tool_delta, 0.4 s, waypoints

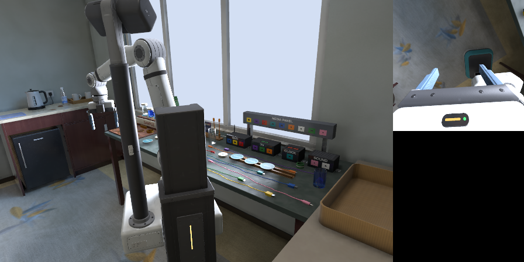R -465 304 1130, 0 100 2, 98 0 19, 100. Base. Camera 615, -2 30 95, 100 6 0

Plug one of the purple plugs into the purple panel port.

R571571497500510514442 B500500500
